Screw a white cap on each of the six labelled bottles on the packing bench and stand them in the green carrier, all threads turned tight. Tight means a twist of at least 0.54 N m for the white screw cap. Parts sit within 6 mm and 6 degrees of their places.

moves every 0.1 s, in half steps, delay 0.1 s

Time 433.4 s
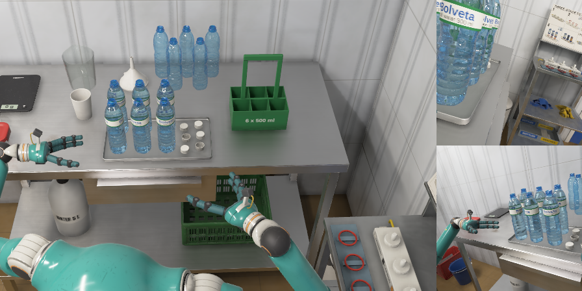C546 R503782483435507575575517564126t500425646i512574647m488574647e578839415 L393825558599507511513476404126t500575645i512426647m488426647e323864490

hold
R500496500 L500496500
R499486497e499492513 L500484500e504490502
R499472497e500482521 L500470500e508478502
R499460497503500499500e499468518 L500458500502500501500e508466502
R501450498e500458516 L498450499e507460504
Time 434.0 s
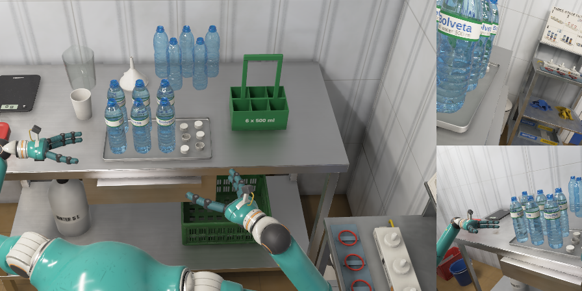C546 R503778482435507575575516564126t500425646i512574647m488574647e579836418 L393820558599507512513477404126t500575645i512426647m488426647e324861491

R499444497e501450514 L499442497501500498500e504454505
R499450497e500454509 L501448498e504456502
R501458498e497460505 L500456500e504458500
R501458498e496462503 L500458500502500501500e505458498
R499456497502500501500e495462502 L500456500e504456497
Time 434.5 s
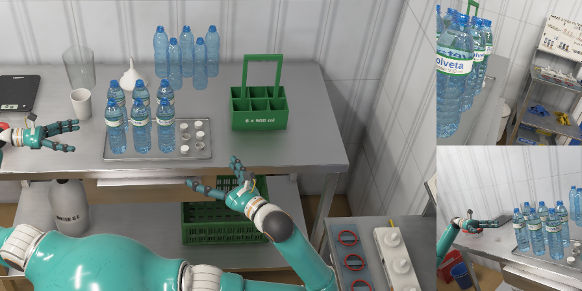C546 R503764481435507575575516564126t500425646i512574647m488574647e578824421 L393805557599506511513477403126t500575645i512426647m488426647e325850492

R499460497e496464500 L498460499e505458496
R498462499e494464499 L499460497e506458494
R500458500e494460499 L501456498e506454494
R501460498501500498500e493462496 L500460500500500500500e507452492
R501462498e491466495 L500464500e508454490
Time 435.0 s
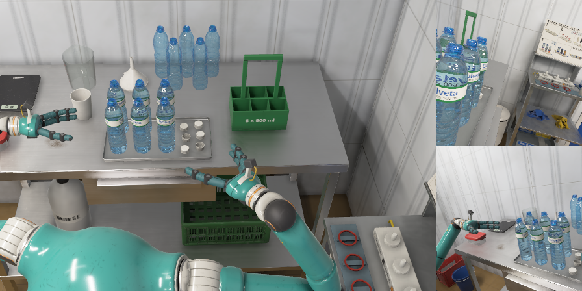C546 R503752481434506575575515564126t500425646i512574647m488574647e577814421 L393793557599506512513478403126t500575645i512426647m488426647e326837491

R502462501e490464492 L500462500e508452490
R502468505497502501500e489468492 L499468502e508452490
R501480507e483478489 L501484503497500501500e509458484
R501492510497500501500e487492491 L502500505e507472488
R504504509497500501500e492500498 L502510505497500501500
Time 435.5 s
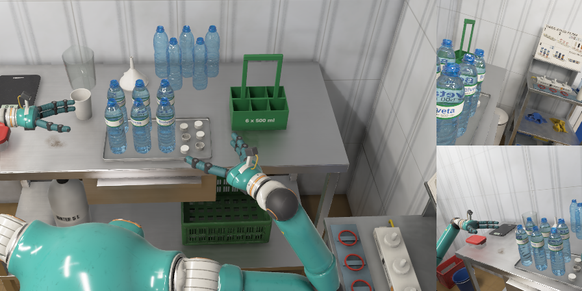C546 R503744482435506575575515564126t500425646i512574647m488574647e574805419 L393785557599506511512478403126t500575645i512426647m488426647e329825488

hold
hold
hold
R499496497500500500500
hold
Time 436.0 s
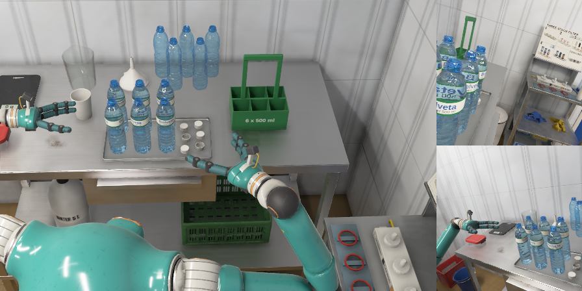C546 R503745483435507575575517564126t500425646i512574647m488574647e573806419 L393788558599507511513476404126t500575645i512426647m488426647e329824488

hold
hold
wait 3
R499510511492502502500t500507500i500493500m500493500 L508494486502502501500t500492500i500508500m500508500
R499522527483504506500t500512500i500488500m500488500 L519490469504504500500t500488500i500512500m500512500
R500534546474508511500t500511500i500489500m500489500 L532484449508506498500t500489500i500511500m500511500
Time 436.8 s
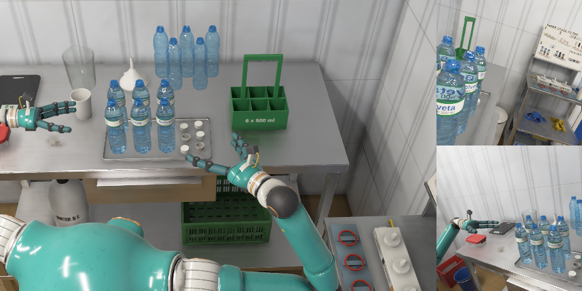C546 R503746484435509575575519563126t500427646i512572647m488572647e573805419 L394787557599507511512477403126t500573646i512428647m488428647e329824487

R501546560465512515500t500509499i500490499m500490499 L544478433511508497500t500491500i500511500m500511500
R501556569459516516500t500507500i500489500m500489500 L550476420513510498500t500493500i500511500m500511500
R500558571455520519500t500506500i500489500m500489500 L552474417515510497500t500494500i500511500m500511500
R501552560445530525500t500506500i500488500m500488500 L552474417514510496500t500494500i500511500m500511500
R503544545435540531500t500507500i500489500m500489500 L551476419514510496500t500494500i500511500m500511500
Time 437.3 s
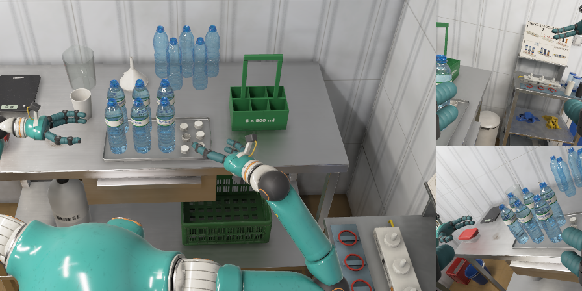C546 R503759500442526577577548542094t500442646i512553647m488553647e576796417 L406781538600505504505487401093t500557646i512447647m488447647e329829482

R504530525435548531500t500507500i500489500m500489500e504376493 L546478425514510496500t500493500i500511500m500511500
R506520510441552529500t500508500i500488500m500488500e495384497 L541480434512508495500t500492500i500511500m500511500
R508514498445558529500t500509500i500488500m500488500e491426529 L533484448509506496500t500491500i500512500m500512500
R508512490447566530500t500509500i500488500m500488500e492470569 L523490462506504497500t500491500i500506500m500506500
R506512489451572530500t500509500i500495500m500495500e487474582 L514496478t500491500i500505500m500505500
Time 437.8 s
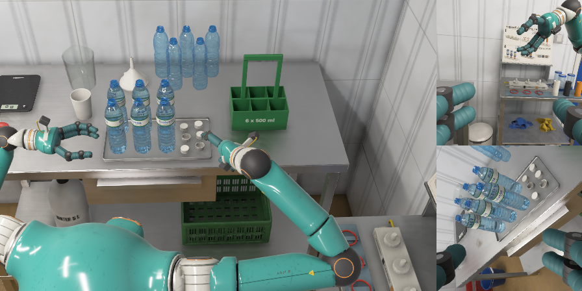C546 R506768506465557574562573472065t500453646i512536647m488536647e576768418 L418775519600501497497498400066t500547646i512464647m488464647e331832481

R505508487458578527500t500511500i500494500m500494500e480460578 L505496491501502498500t500490500i500504500m500504500
R505506482466580525500t500512500e478454565 Lt500500499i500502499m500502499
R505504482475578521500t500501499i500498499m500498499e473454561 Lt500488498i500512498m500512498
R504502484483564514500t500512497i500489497m500489497 Lt500495500i500501500m500501500
R503502490491546509500t500505500i500499500m500499500 Lt500495500
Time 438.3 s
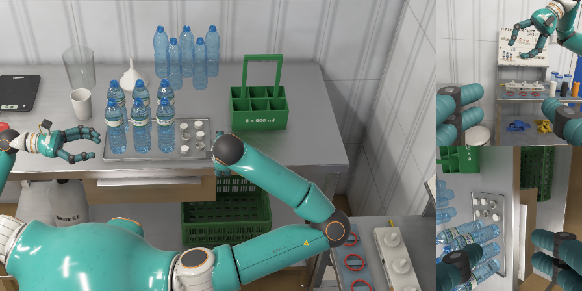C546 R508772502498578563503563422043t500468646i512527647m488527647e571758437 L420775516600500495495500400048t500536645i512471646m488471646e332833481

R503500495494528506500t500511498i500493499m500493499
Rt500499501i500504501m500504501
Rt500498501i500504501m500504501
hold
R498500499
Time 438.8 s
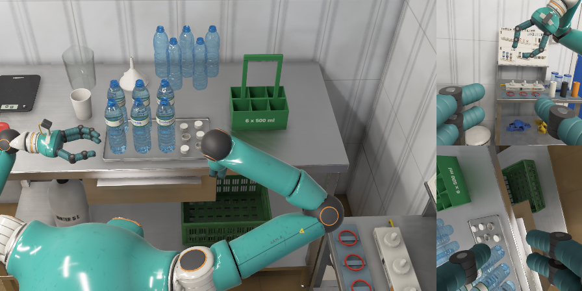C546 R509772500509581558482559421033t500474645i512524646m488524646e568755443 L420775516600500495495500400044t500531645i512470647m488470647e332833481

B503499502
B511496509
B521493518
B532490527
B542487534
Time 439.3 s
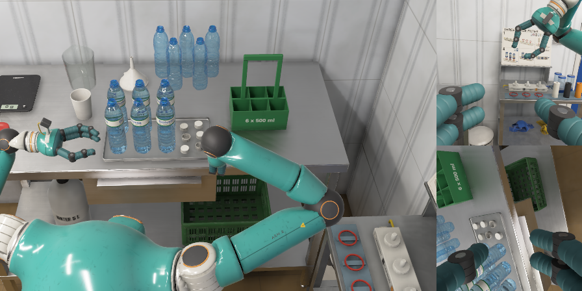C546 R509771505507581559484559421037t500473646i512526647m488526647e570755451 L419775519600500498498500400044t500531645i512470647m488470647e332833482

B550485541
B556484546
B560483550
B562482552
B563482552
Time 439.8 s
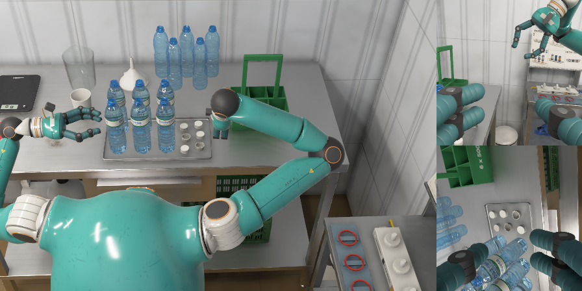C546 R509772542498581559497559419037t500473646i512526647m488526647e577755497 L418775541599500514514500401044t500531645i512470647m488470647e337833490

B562482551
B558483548
B552484544
B545486538
B537489531
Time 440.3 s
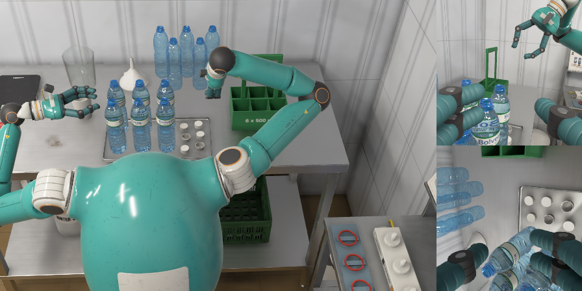C546 R500772585487581557512558420037t500473646i512526647m488526647e576755552 L411775567595500532532499405044t500531645i512470647m488470647e342833501

B528492523
B518495514
B507497506
hold
hold
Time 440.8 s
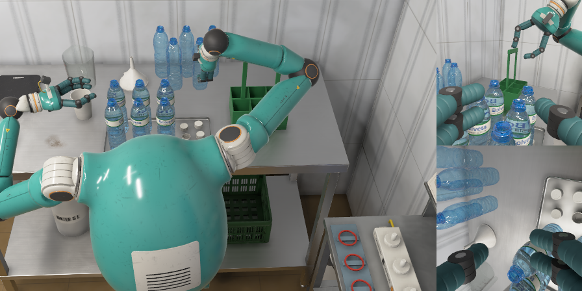C546 R494772601483581556518558421037t500473646i512526647m488526647e572755575 L407775577592500540540499408044t500531645i512470647m488470647e343833505

hold
hold
hold
hold
L501498498
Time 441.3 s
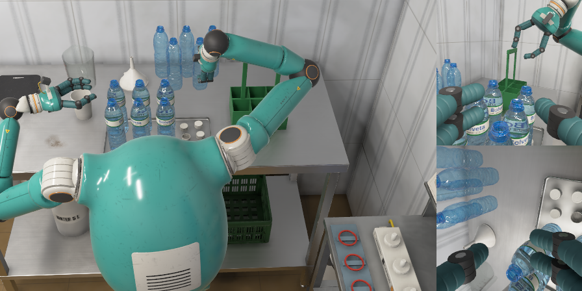C546 R494772600483581556518558421037t500473646i512526647m488526647e572755574 L407775576592500540540500408044t500531645i512470647m488470647e343833505

hold
hold
R500516496494500499500e501494494 L502502501
R501534489487500495500e508492490 L504502502500502500500
R501556482479500493500e505504498 L504502502
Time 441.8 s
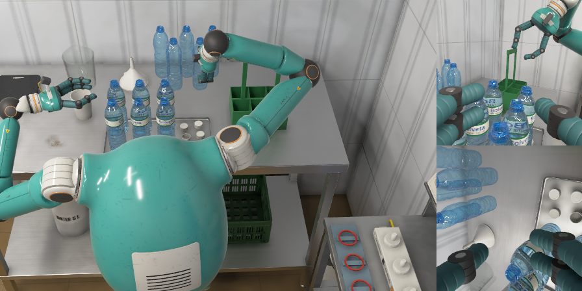C546 R494773600483582554519557420037t500473646i512526647m488526647e573755574 L407775576592500540540500408044t500531645i512470647m488470647e343833505

R501576478470500493500
R503590474465500490500
R502594471463500489500
R500596470461500488500
R502596471461502488500
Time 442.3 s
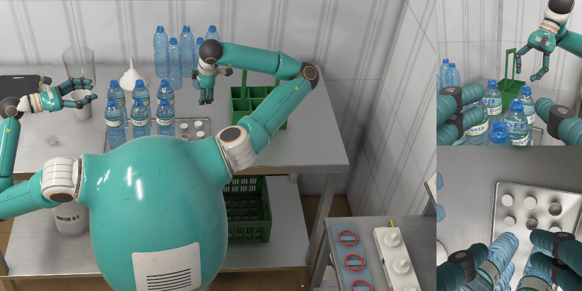C546 R495794593491595530522531408037t500473646i512526647m488526647e572760576 L408775576592500539539500408044t500531645i512470647m488470647e343833506

R503598474465502490500
R502598480473500492500
R501594487482500495500
R499586493490500497500
R500564496
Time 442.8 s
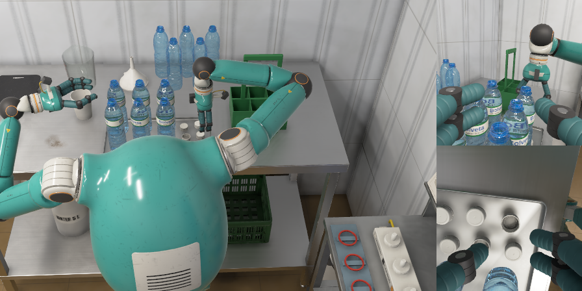C546 R496821586500600501523502403037t500473646i512526647m488526647e570774581 L408775576592500539539500408044t500531645i512470647m488470647e343833506

R501542498
R500520500
hold
hold
R496516503e496502503
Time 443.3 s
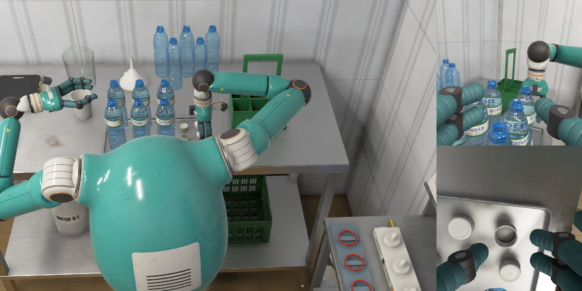C546 R496831585500600500523500403037t500473646i512526647m488526647e570780580 L408775576592500539539500408044t500531645i512470647m488470647e343833506

R491536504
R488550505
R489554503
R495546502
R497530501
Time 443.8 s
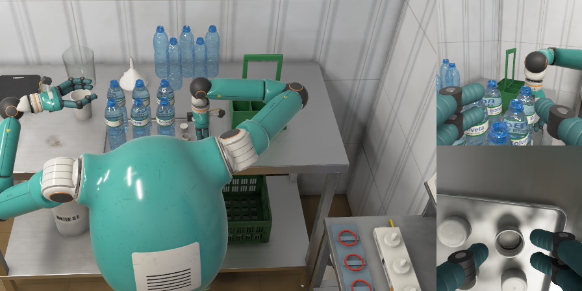C546 R494841586500600500523500403037t500473646i512526647m488526647e568785582 L408775576592500539539500408044t500531645i512470647m488470647e343833506

R500514500
hold
hold
R500502500t500505500i500495500m500495500
R500504500
Rt500505500i500495500m500495500
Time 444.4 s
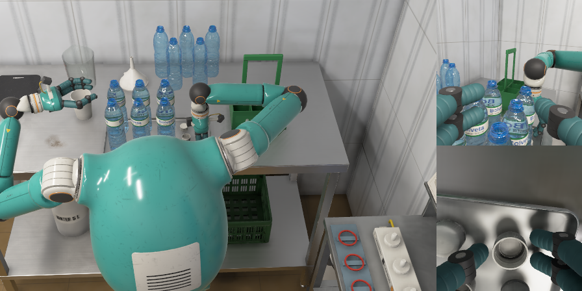C546 R493845586500600500523500403035t500474646i512526647m488526647e568787581 L408775576592500539539500408044t500531645i512470647m488470647e343833506

Rt500505500i500495500m500495500
R500502500t500502499i500498499m500498499
R500500500t500508497i500495498m500494498
R500486500t500513495i500491497m500491497
R500464500500498500500t500514495i500490497m500490497
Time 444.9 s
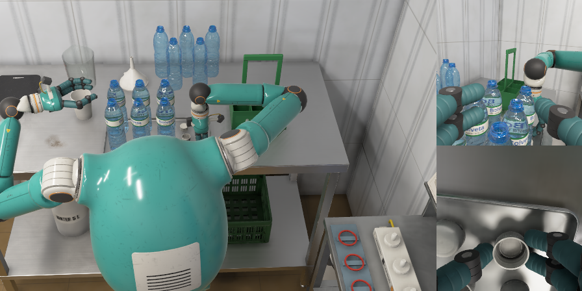C546 R493845586500600500523500403025t500479645i512521646m488521646e568787582 L408775576592500539539499408044t500531645i512470647m488470647e343833506

R500436500500488500500
R498414499500476500500i500490497m500490497
R498400499500468500500t500512496
R500396500500464500500
R501396498498462499500
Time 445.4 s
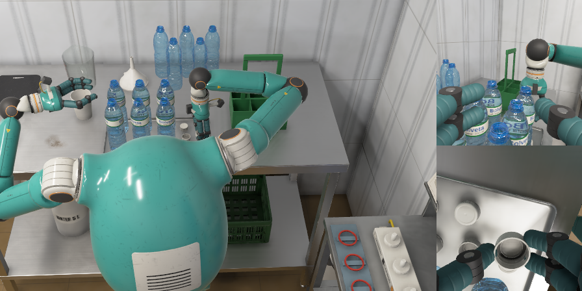C546 R493826586500600500538500408023t500481645i512521646m488520646e567778583 L408775576592500539539500408044t500531645i512470647m488470647e343833506

R500396500498462499500e491434500
R498394499500460500500e492422493
R494394499500460500500e490420490
R485398499500458500500e477418492
R470402500500454500500e465422497
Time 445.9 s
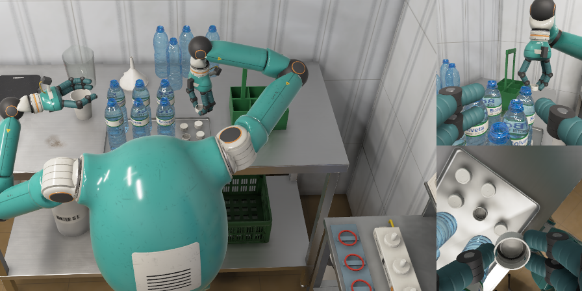C546 R493798586500600500569500428023t500481645i512521646m488520646e565759582 L408775576592500539539500408044t500531645i512470647m488470647e343833506

R448414499500450500500e445434509
R428426497500448500500e429430509
R413448496500450500500e417442514
R404466495500452500500e409456516
R397484496500456500500e405468516
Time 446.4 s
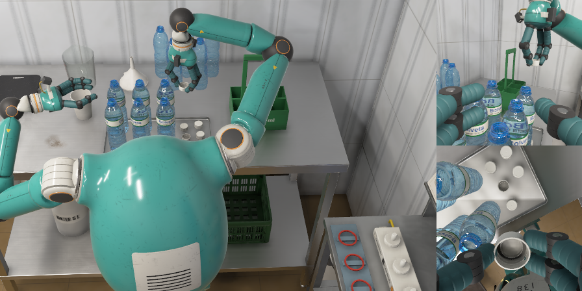C546 R477776585500600500594500466023t500481645i512521646m488520646e548740583 L408775576592500539539500408044t500531645i512470647m488470647e343833506

R395496497502460501500e402482517
R395502497501462503500e400494516
R395502497499462502500
R395500495501462503500
R396502493502462501500e403486486
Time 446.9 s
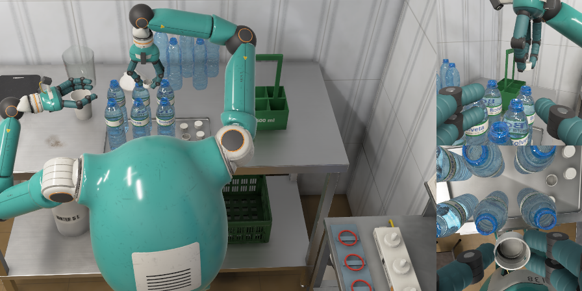C546 R449774584501600499600499505023t500481645i512521646m488520646e520736587 L408775576592500539539500408044t500531645i512470647m488470647e343833506

R400504495502464501500e408484477 L500500500
R411502497501468503500
R433502497501476503500
R457502499500484500500
R479500500
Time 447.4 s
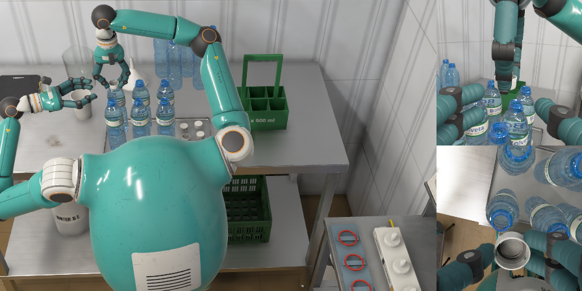C546 R424775583500600500594500535023t500481645i512521646m488520646e496735583 L407775576592500539539500408044t500531645i512470647m488470647e343833506

R493500501501498503500
R500500500
hold
L502500501
L512502511
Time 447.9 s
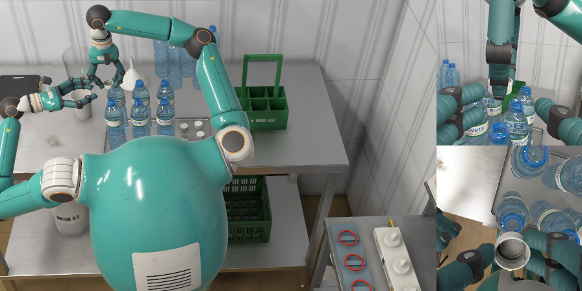C546 R421774583500600500592500538023t500481645i512521646m488520646e494735582 L408775576592500539539500408044t500531645i512470647m488470647e343833506

L524502522
L536502531
L543502533
L538502526500500500500
L528500515
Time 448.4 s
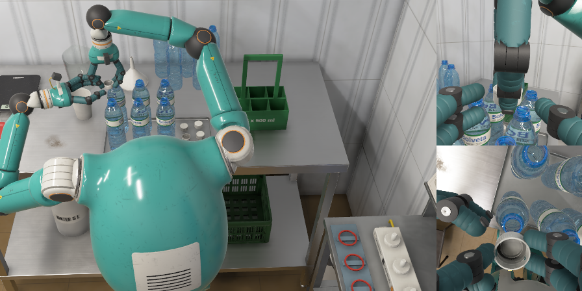C546 R421774583500600500592500538023t500481645i512521646m488520646e494735582 L415776582592500539539500408044t500531645i512470647m488470647e345832512

L515500506
hold
hold
hold
L500502500t500492500i500509500m500509500
L500502500500502500500t500498500i500502500m500502500
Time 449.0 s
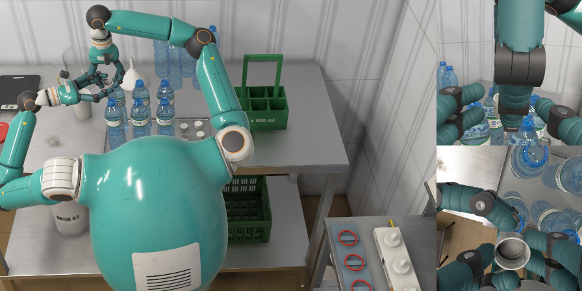C546 R421774583500600500592500538023t500481645i512521646m488520646e494735582 L419776584592500539539500408044t500531645i512470647m488470647e346832515

Lt500495499i500504499m500504499
Lt500495500i500505500m500505500
Lt500496500i500505500m500505500
Lt500496500i500504500m500504500
Lt500499500i500501500m500501500
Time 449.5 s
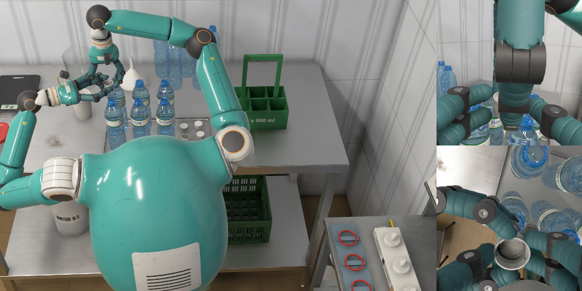C546 R421774583500600500592500538023t500481645i512521646m488520646e494735582 L419776584593500538538500407029t500524645i512478647m488478647e346832515

Lt500496499i500502499m500502499
Lt500493497i500505498m500505498
Lt500492497
Rt500509497i500492498m500492498 Lt500492498i500505499m500506499
Rt500503499i500497499m500497499 L500500500i500505499
Rt500499500i500501500m500501500
Rt500498500i500502500m500502500
Rt500497500i500503500m500503500
Rt500496500i500504500m500504500
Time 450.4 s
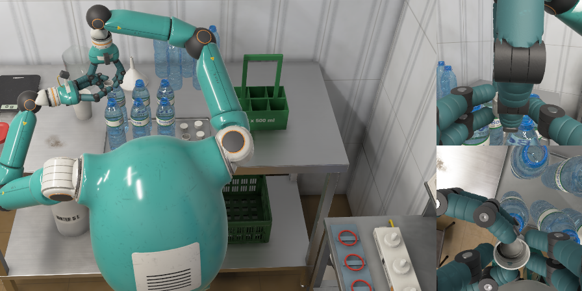C546 R421774583500600500592500538026t500479645i512522646m488521646e494735582 L419776584593500538538500407026t500522645i512480646m488480646e346832515

Rt500493500i500506500m500506500
Ri500504500
hold
hold
hold
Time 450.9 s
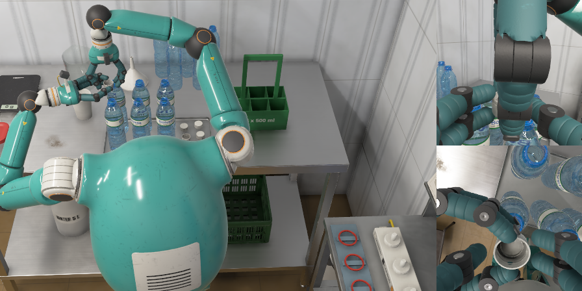C546 R421774583500600500592500538040t500471645i512528646m488528646e494735582 L419776584593500538538500407025t500522645i512480646m488480647e346832515

hold
R500496500
R500482500
R500464500
R500444500e490462472
R501430498e489444458 L500500500498500499500
R501438498e488450459 L500500500480500491500
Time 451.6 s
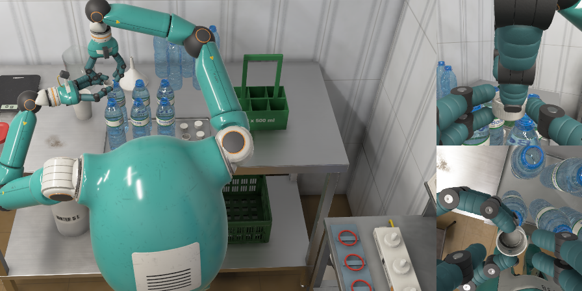C546 R421767583500600500592500538040t500471645i512528646m488528646e493731579 L419776584593500538538500407025t500522645i512480646m488480647e346832515

R500458500e487472474 L500502500457500483500
R499480502 L500502500432500474500
R500494500 L500500500415500464500
L501500498407500462500
L501498498405502461500
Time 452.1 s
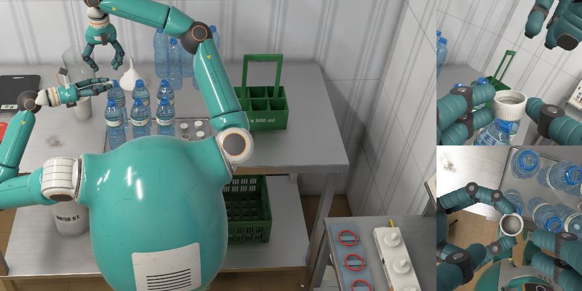C546 R421757583500600500592500538040t500471645i512528646m488528646e491724573 L419776584592500538533450420025t500522645i512480646m488480647e342828512

R500498500 L503498499403502460500
L502500501400500461500
L500500500402500462500
L500500500403502460500
L501500498403502460500
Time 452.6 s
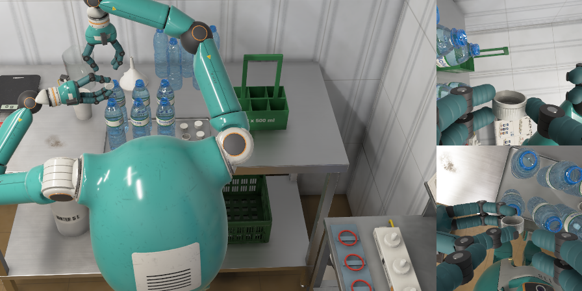C546 R421757583500600500592500538040t500471645i512528646m488528646e491724573 L419776584593501538503400494025t500522645i512480646m488480647e333817507

L500500500402500462500
L502500501402500462500
R500502500 L503500499403502460500
R500514500 L501500498405502461500
R500528500 L500500500409502466500
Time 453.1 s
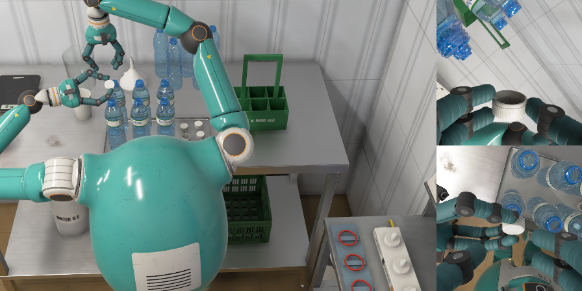C546 R421757583500600500592500538040t500471645i512528646m488528646e491724573 L419776584593500538470440574025t500522645i512480646m488480647e327804503

R499546502 L500500500426500473500
R499558502 L500498500447500480500
R500554500 L500500500472500489500
R500544500 L500500500
R500532500
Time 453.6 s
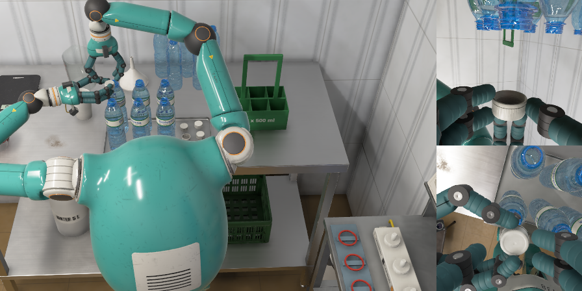C546 R421769583500600500592500538040t500471645i512528646m488528646e494728578 L419776584593500538462500593025t500522645i512480646m488480647e324794501

R500524500
R500514500
hold
hold
hold
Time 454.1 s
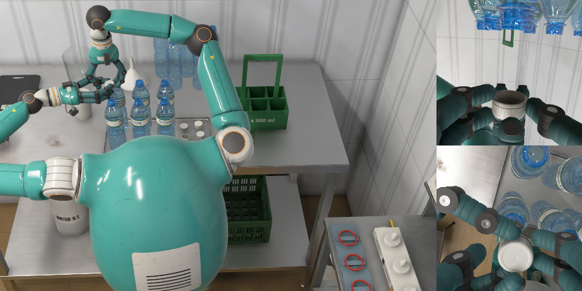C546 R421775583500600500592500538040t500471645i512528646m488528646e495730580 L419776584593500538462500593025t500522645i512480646m488480647e324794501

R504498500t500508500i500492500m500492500
R509498500t500501500i500499500m500499500
R509498500t500506499i500496499m500496499
Rt500504500i500496500m500496500
Ri500496501
Rt500498501i500497501
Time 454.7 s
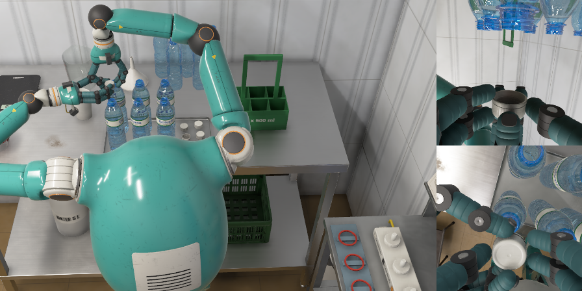C546 R423774583500600500592500538030t500477645i512523646m488523646e496730580 L419776584593500538462500593025t500522645i512480646m488480647e324794501

Rt500501500i500501500m500501500
Rt500506498i500497499m500497499
Rt500513496i500492497m500492498
Rt500515495i500490497m500490497
Lt500495498i500504499m500505498
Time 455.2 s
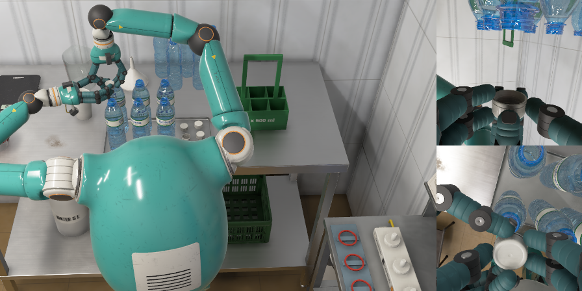C546 R422774583500600500592500538024t500479645i512520646m488520646e496730580 L419776584593500538462500593026t500522645i512480646m488479647e324794501

Ri500491497m500490497 Lt500498500i500501500m500502500
Lt500501500i500499500m500499500
Lt500502500i500498500m500498500
Lt500503500i500497500m500497500
Lt500504500i500496500m500496500
Lt500512500i500488500m500488500
Lt500519500i500480500m500480500
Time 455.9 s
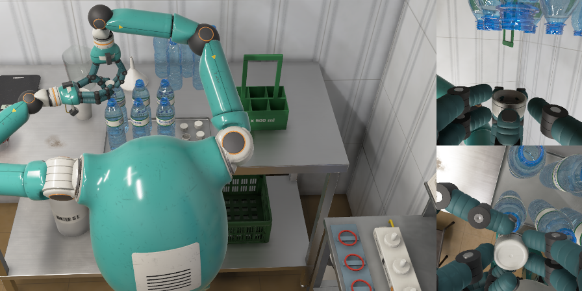C546 R422774583500600500592500538023t500480645i512519646m488520646e496730580 L419776584593500538462500593033t500526645i512476646m488476647e324794501

hold
hold
hold
Li500498500
hold
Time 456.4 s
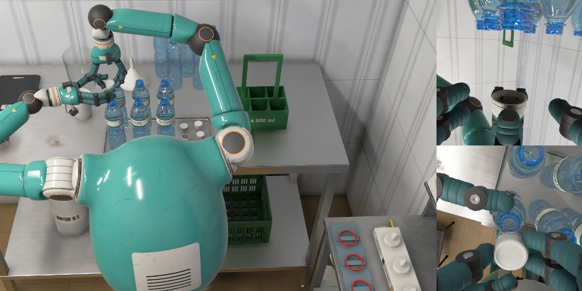C546 R422774583500600500592500538023t500480645i512519646m488520646e496730580 L419776584593500538462500593071t500545645i512457647m488457647e324794501

hold
L498500499
L483500493
L465502485
L443512475498500508500
R498500499500498500500 L431526471492500518500
R498500499500482500500 L456546480486502533500
